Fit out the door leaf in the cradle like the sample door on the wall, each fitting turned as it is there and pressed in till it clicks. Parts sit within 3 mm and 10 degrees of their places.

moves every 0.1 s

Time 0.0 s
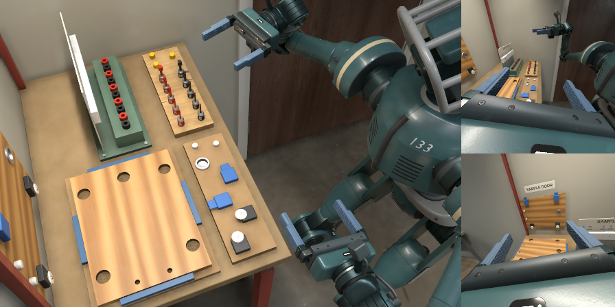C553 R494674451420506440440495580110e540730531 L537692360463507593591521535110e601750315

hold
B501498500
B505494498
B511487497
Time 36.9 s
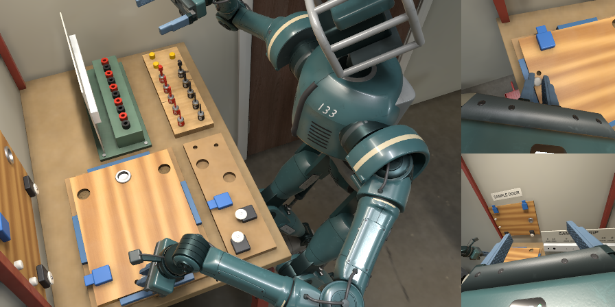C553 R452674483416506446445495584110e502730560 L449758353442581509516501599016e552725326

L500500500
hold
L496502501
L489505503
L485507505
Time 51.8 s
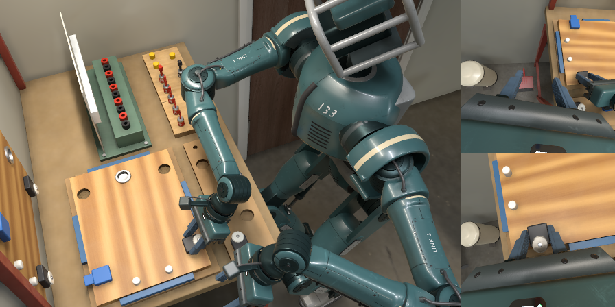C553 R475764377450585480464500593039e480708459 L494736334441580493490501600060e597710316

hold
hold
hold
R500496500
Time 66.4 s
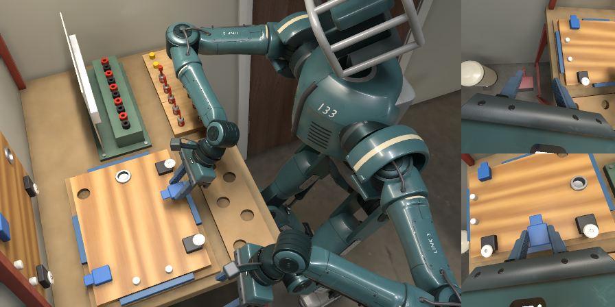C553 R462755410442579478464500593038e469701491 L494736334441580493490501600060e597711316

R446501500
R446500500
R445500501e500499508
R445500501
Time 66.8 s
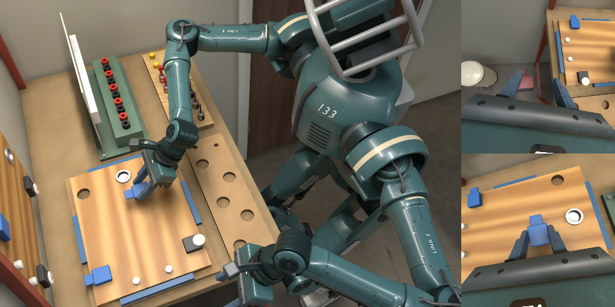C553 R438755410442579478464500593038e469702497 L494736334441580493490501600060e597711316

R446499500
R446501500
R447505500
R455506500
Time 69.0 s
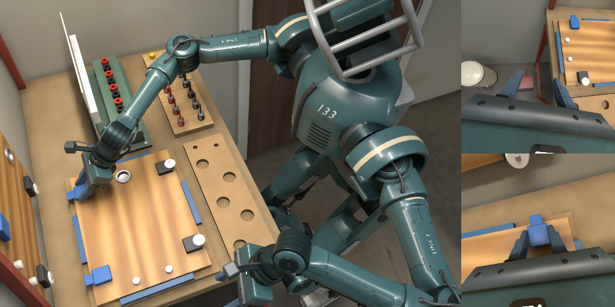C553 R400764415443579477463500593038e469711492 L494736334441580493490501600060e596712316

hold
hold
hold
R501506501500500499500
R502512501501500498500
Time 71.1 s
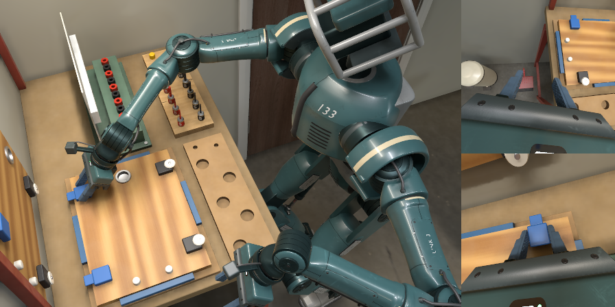C553 R400764415442579477464501593038e469710492 L494736334441580493490501600060e597711316

hold
hold
R500500500500500500510
hold
hold
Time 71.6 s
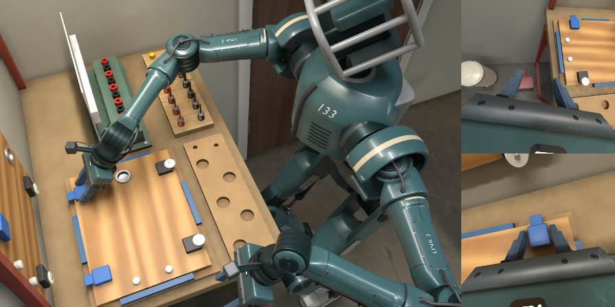C553 R400764415442578477464501593048e469710492 L494736334441580493490501600060e597711316

hold
R501500500
R501493500
R500484500500500499500
R502474502
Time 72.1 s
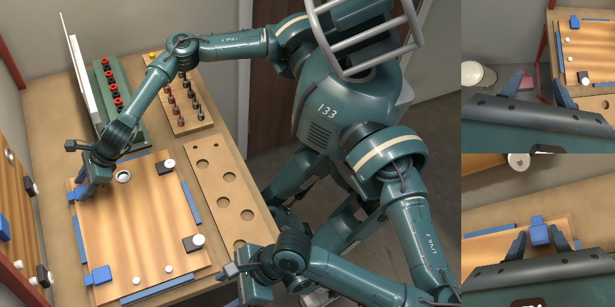C553 R400761415443579477464501593048e469709492 L494736334441580493490501600060e597711316

R505468504500500500531
R513465510501500499500
R522464515501500498500
R528466520501500498500
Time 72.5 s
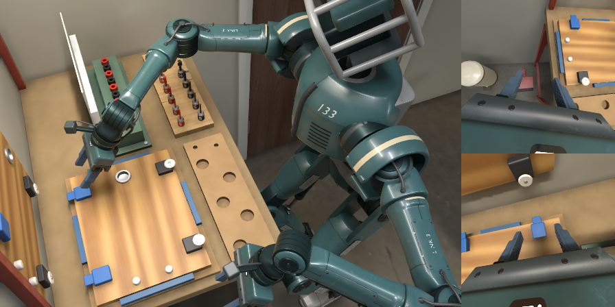C553 R406746419444580478464501593069e469701499 L494736334441580493490501600060e597711316

R531471522501501497500
R526482519
R517493512
R508499506501500499500
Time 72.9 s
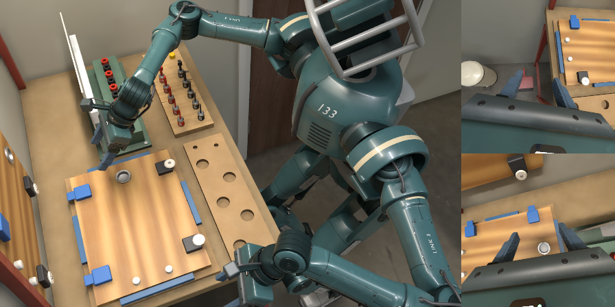C553 R416738426446581479464501593079e470696509 L494736334441580493490501600060e597711316

R503500502
hold
hold
hold
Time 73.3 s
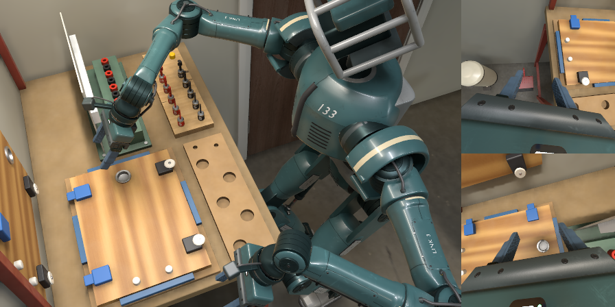C553 R417737427446582479464500593079e470696510 L494736334441580493490501600060e597711316

hold
hold
hold
hold
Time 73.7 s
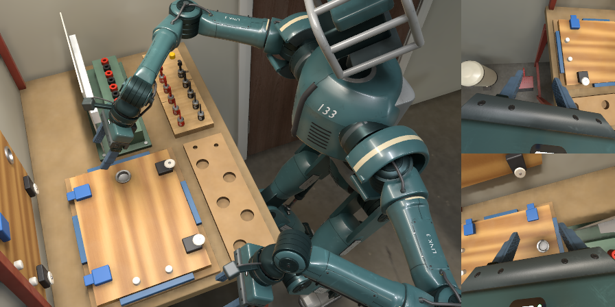C553 R417738427446582479464500593079e470696510 L494736334441580493490501600060e597711316

hold
hold
hold
hold
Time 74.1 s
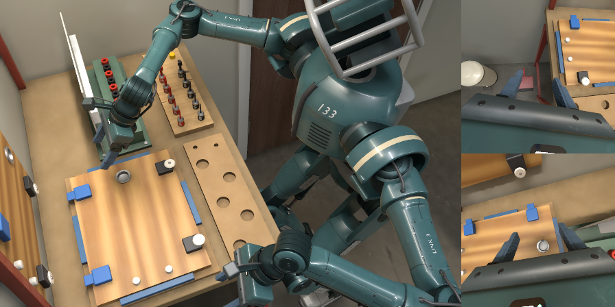C553 R417738427446582479464500593079e470696510 L494736334441580493490501600060e597711316

done
